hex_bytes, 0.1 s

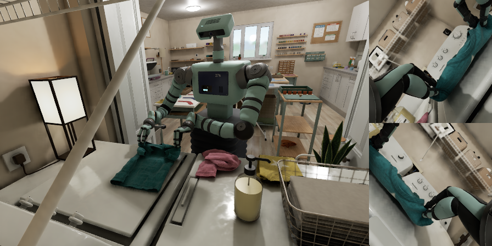R -241 405 833, -21 75 -63, -13 -66 -74, 0, tips 13 31 106, 19 44 106, 1 43 107. L -61 405 774, -21 74 -63, 43 65 62, 0, tips 12 -30 105, 18 -43 106, 2 -39 105. Base. Camera 470, -2 35 94, 100 6 0

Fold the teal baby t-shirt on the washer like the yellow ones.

8097C27F7800800800FFF8008008008008008008008008008118467F6800800800FFF800800800800800800800800800800800800
